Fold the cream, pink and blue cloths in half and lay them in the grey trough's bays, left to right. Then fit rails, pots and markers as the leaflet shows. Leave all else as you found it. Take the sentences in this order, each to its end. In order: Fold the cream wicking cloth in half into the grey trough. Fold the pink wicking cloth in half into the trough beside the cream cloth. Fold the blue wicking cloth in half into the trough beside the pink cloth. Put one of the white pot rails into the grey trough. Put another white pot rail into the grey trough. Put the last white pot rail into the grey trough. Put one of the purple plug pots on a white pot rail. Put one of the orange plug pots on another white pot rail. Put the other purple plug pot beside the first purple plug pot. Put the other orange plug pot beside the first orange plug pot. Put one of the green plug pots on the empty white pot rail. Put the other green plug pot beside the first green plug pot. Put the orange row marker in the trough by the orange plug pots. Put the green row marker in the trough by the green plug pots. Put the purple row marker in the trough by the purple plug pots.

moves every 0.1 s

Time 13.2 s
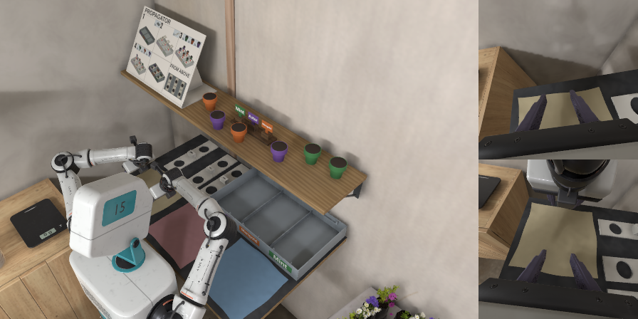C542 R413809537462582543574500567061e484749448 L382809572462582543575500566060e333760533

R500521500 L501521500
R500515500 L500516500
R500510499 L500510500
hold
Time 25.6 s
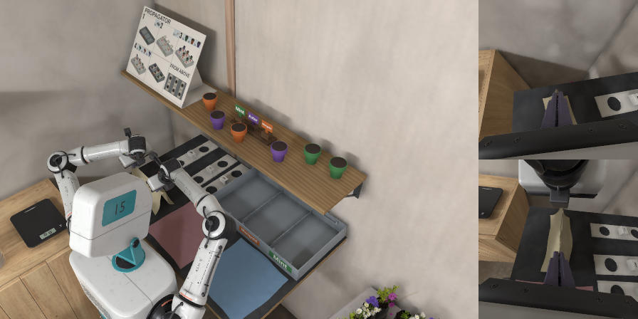C542 R415793535464582544578500563002e483743444 L385793571472582550577488562002e331757531

R502477497500502500500 L504477500503502497500e499490495
R502479497 L504478499503502497500e499489494
R501486498500501500500 L503486499
hold
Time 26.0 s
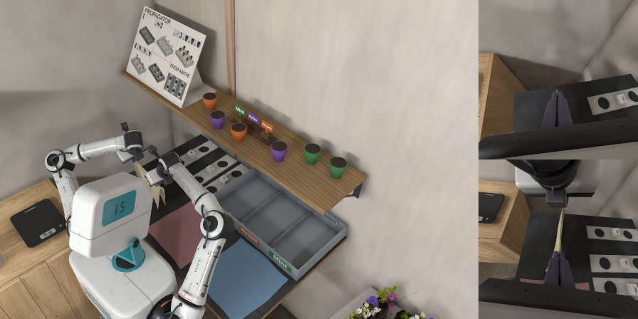C542 R416786534465582545579500561002e482740442 L387786571476581554578483560002e331753529

hold
hold
hold
hold
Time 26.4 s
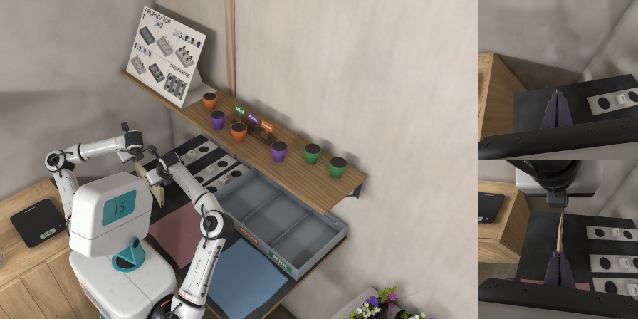C542 R416786534465582545579500561002e482740442 L387786571476581553578483560002e331753530

hold
hold
hold
hold
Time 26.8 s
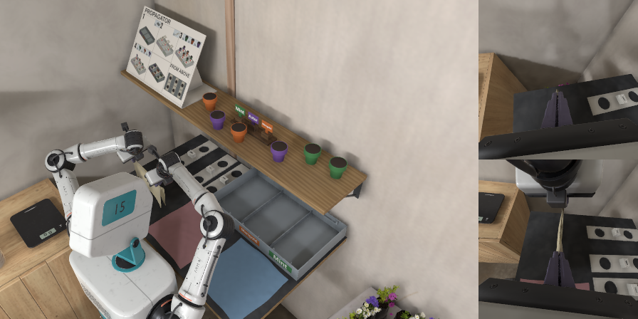C542 R416786534465582545579500561002e482740442 L387786571476581553578483560002e331753530

hold
hold
hold
R505497495500503501500 L508497498503502497500
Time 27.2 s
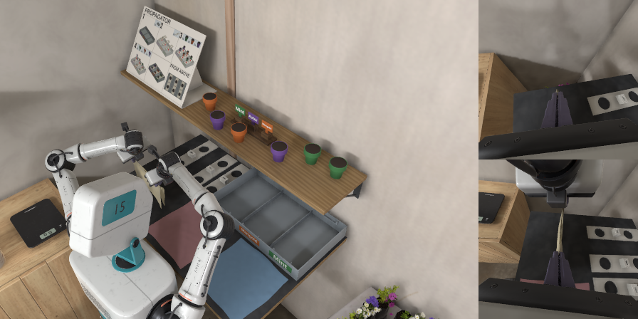C542 R416786533465582545579501561002e482740442 L387786571476581554578483560002e331753530

R509495490499505502500 L516494495505505494500
R511494487499507502500 L520493493505507494500
R511495487498507502500 L521494493504507493500
R511494487498508503500 L523494493504508493500
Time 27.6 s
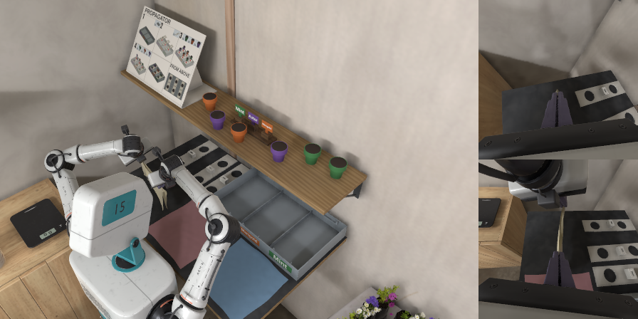C542 R421783528467582547585504552002e486736436 L396783568490578562581471551002e331753529

R512494486498508503500 L524494492504509493500
R512494484498509503500 L526494492504509492500
R513494484498509503500 L527494491504509491500
R514494484498509503500 L528494490503510491500e498498498
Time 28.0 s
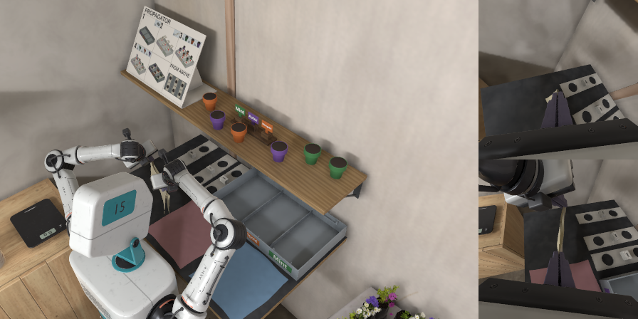C542 R426781521470581550591510540002e491732428 L408780564508574567583458537002e331752529

R514494483498510503500 L530494490503511491500
R514494483498511503500 L531494489503511491500
R515494483498511503500e504489475 L532494488503511491500
R516495482499511503500 L534494488502512490500
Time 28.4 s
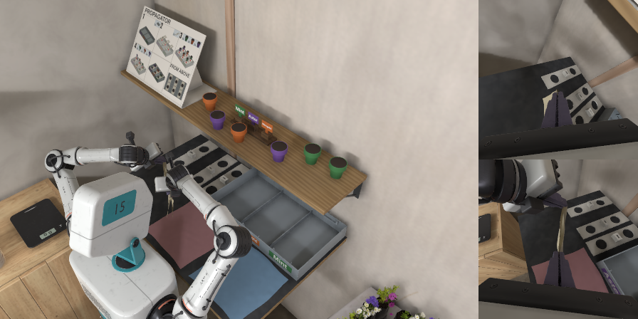C542 R433778514474581553596515524002e494728419 L422778559529569567581446521002e331752529

R515495482499512503500 L534495487502512490500
R516496483499512503500 L535496486502513490500
R516497483499512502500 L537497485501513490500e502501502
R517497482500513502500 L538497484500513490500e503500502
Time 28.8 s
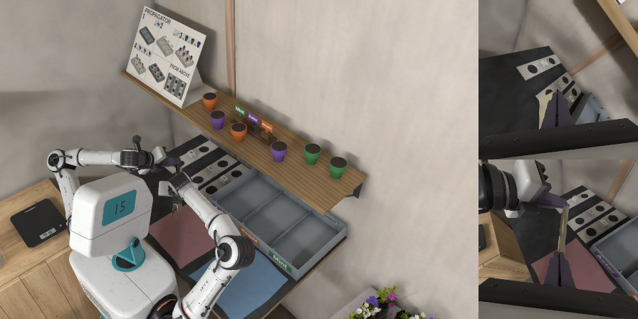C542 R440776506481580556598519506002e496724407 L438776553550562561575434505002e333753530

R517497482500513502500 L538498482500514490500
R517498482499514502500 L540500481500515490500
R517500482499515501500 L541500480499515490500
R514500484500513500500e497496481 L535500481499513491500
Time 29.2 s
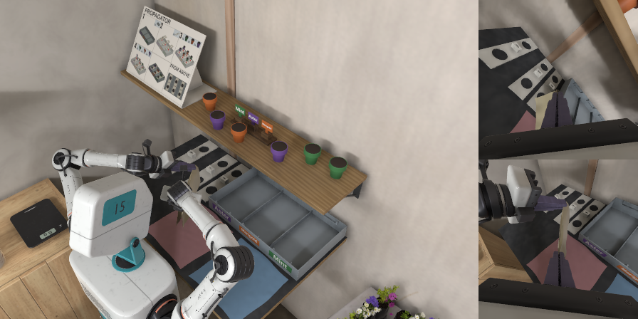C542 R448776498491580560596522485002e495720396 L455776545570554547565424491002e336754533

R511499487500511500500e502501489 L528499484499511493500
R509500489499509501500e505503494 L524500486499510494500e505501503
R509500490500509501500e506503495 L523500486498509494500e506500503
R509500489500510501500e506503495 L524500484498510494500e508502504
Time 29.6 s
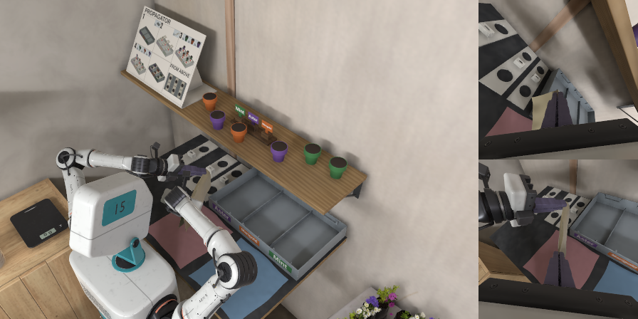C542 R452775493499580561593523471002e497721392 L466776538581548535555418483002e339755534

R509500490500509500500e505503496 L523500485499509495500
R505500494500505500500e503502498 L514500491499506497500
R502500498500502500500e501501500
hold
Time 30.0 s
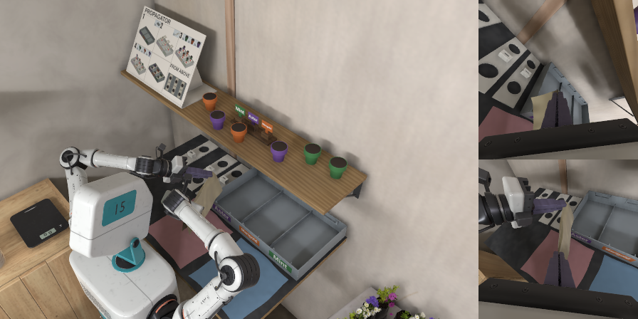C542 R454775491503579561590523464002e498722391 L471776535585545528551416480002e342755535

hold
L500500500
R502500498500502500500 L506500496500502499500
R506500494500506500500 L516500490499506496500
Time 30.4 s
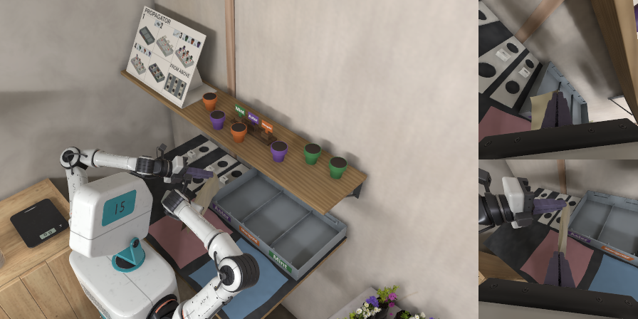C542 R455775490505579560590523462002e498722391 L473776533586544526550416479002e342755536

R509499491500509501500e502501495 L523500485498509495500
R510500490500510501500e507505499 L524500484498510495500
R511500491500510500500e507505501 L523500484498509495500
R510500492500509500500e504502499 L523500484497509495500
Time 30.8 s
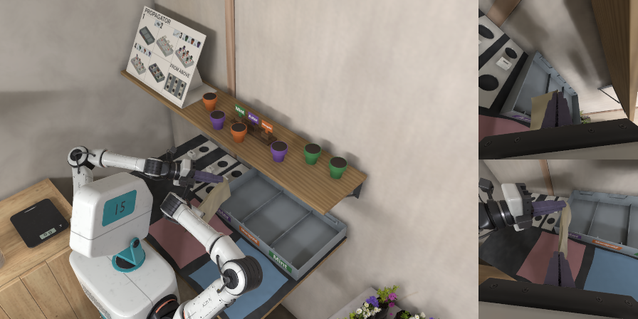C542 R459775487512579560584524451002e500723389 L482776527591539514541412476002e348756538

R512500490500511500500e502501496 L527500481497511495500
R518500488501514500500e503502496 L535500477496513494500
R521499489501514500500e504503495 L538500476496514494500
R522500492500512500500e502501494 L537500479496512494500
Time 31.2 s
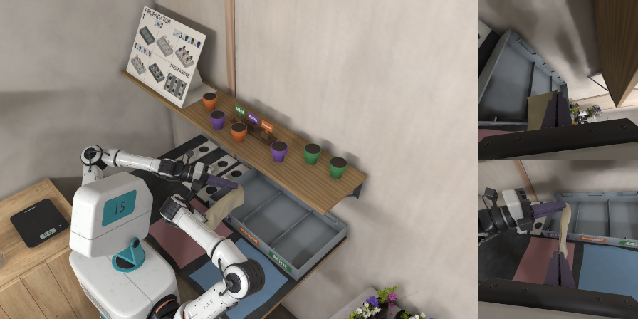C542 R467775482524578557572525435002e501724388 L499776517594532491529408475002e360757540

R521500495500510500500 L532500484497509495500
R521499497500507500500 L527500490498506497500
R523499502501504499500 L526501499499504499500
R527499509 L528503508
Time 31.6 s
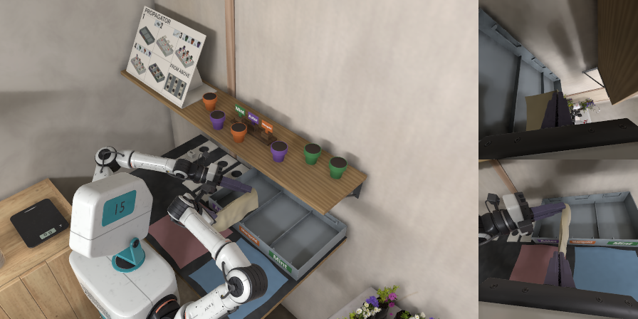C542 R476775481529578555566526429002e503726385 L510777513594528483524406475002e372760541

R531498517502501498500 L531505517
R535498523502501497500 L534507523
R536498526502501497500 L536507526
R536499526502501498500e507507509 L535507527
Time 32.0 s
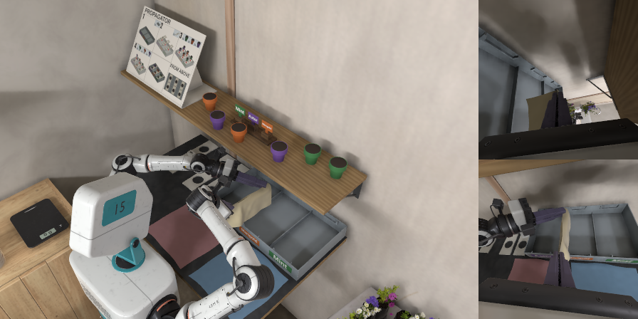C542 R492774492532576557566525429002e507730388 L526780524594529482524406475002e387769541

R535500526501500498500e506506511 L534507527
R534500527500500498500e505506515 L534506528
R531501526500500497500 L531506526502499500500
R526501522499500497500 L525506522502499501500
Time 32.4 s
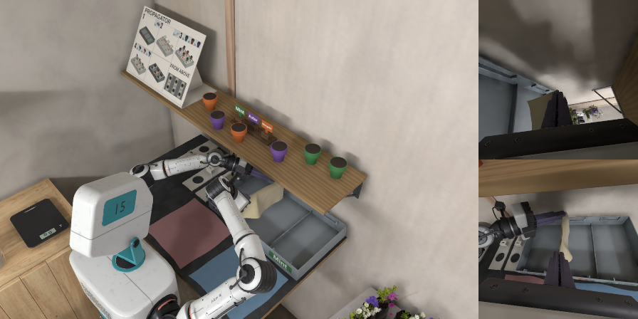C542 R507775504535575556566523429002e510733395 L540783535594529482524406474002e403778536

R517504514498500497500 L516506515503499502500
R507509506497500497500 L508506508503499502500
R501516502495500496500 L503505504505499503500
R499525500493500496500 L501506502506499505500
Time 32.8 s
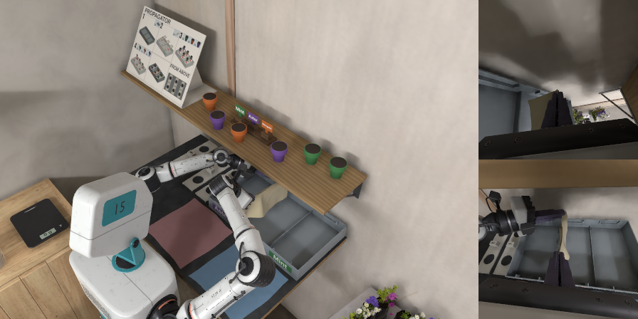C542 R510780506538577551567515428002e509733400 L544785538593534485529409469002e409778531

R499524499494500497500 L500505501505499505500
R499512499497500499500
L500500500501500501500
hold
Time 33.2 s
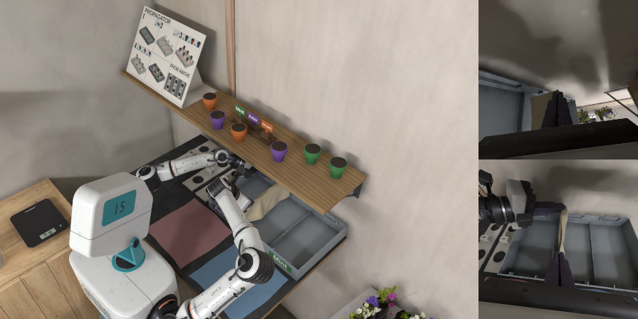C542 R509785506540578548568510427002e509734403 L544786538591539486532412466002e410776530

hold
hold
hold
hold
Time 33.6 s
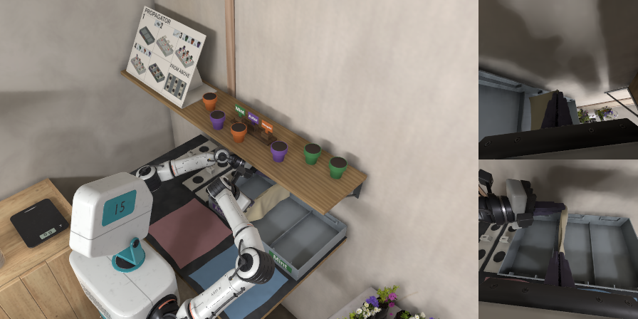C542 R509785506540578548568510427002e509734403 L544786538591538486532412466002e410776530

hold
hold
R498504501499500500500 L498503501502501501500
R496508503497500500500 L497506502503501502500
R495509504497500500500 L496507503503500502500
